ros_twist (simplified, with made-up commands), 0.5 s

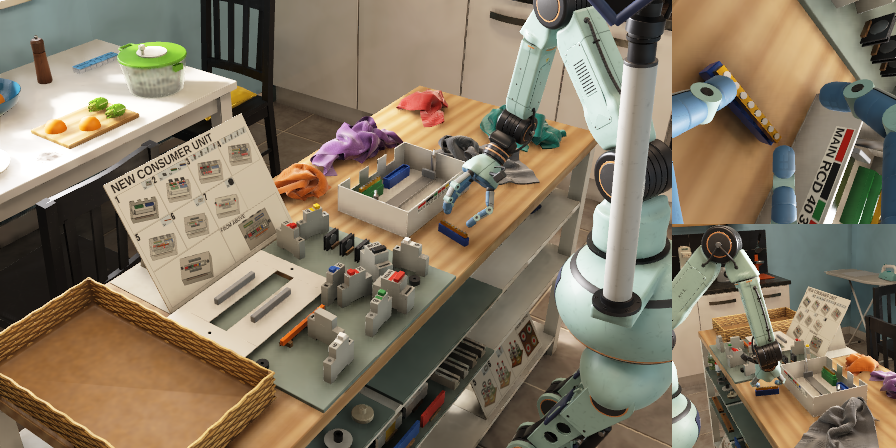R 361 23 71, 21 70 -68, 93 8 37, 62, tips 0 -44 147, 31 18 146, -32 18 147. Base. Camera -359 1491 1074, 50 -68 -54, -81 -59 0

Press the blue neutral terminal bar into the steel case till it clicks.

twist: {linear: {x: 0.004, y: -0.002, z: -0.015}, angular: {x: -0.68, y: 0.21, z: 0.00}}
gripper: {position: 0.032}
thumb: {thumb_x: 0.000, thumb_y: 0.017, thumb_z: -0.002}
index: {index_x: -0.017, index_y: -0.010, index_z: -0.004}
middle: {middle_x: 0.018, middle_y: -0.011, middle_z: -0.004}
cmd_vel: {linear: {x: 0.000, y: 0.000}, angular: {z: 0.000}}
